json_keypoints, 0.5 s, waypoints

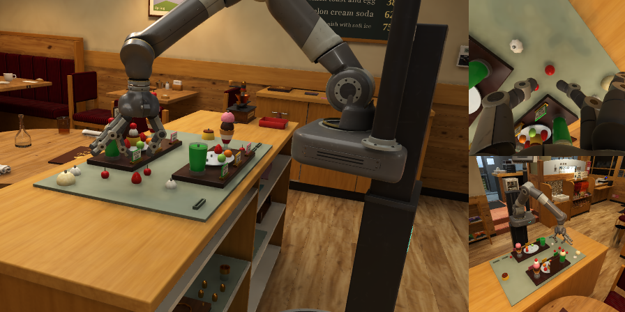R 581 259 109, 0 -1 -100, 64 77 -1, 37, tips 0 -31 176, 30 123 159, 0 29 178, -30 123 159. Base. Camera -162 1117 444, 43 -86 -29, -88 -47 7
{"arm": {"points": [580.9, 259.9, 229.3, 562.3, 236.9, 109.5, 599.0, 280.9, 109.1], "thumb": [0.0, -31.4, 175.7], "index": [30.3, 123.0, 158.6], "middle": [0.0, 29.2, 177.8], "ring": [-30.3, 123.0, 158.6]}, "base": [0.0, 0.0, 0.000]}

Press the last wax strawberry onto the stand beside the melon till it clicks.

{"arm": {"points": [585.0, 267.0, 197.7, 567.0, 244.8, 77.7, 603.1, 288.9, 77.7], "thumb": [0.0, -31.8, 175.2], "index": [30.3, 125.5, 156.1], "middle": [0.0, 29.3, 177.7], "ring": [-30.3, 125.7, 155.9]}}
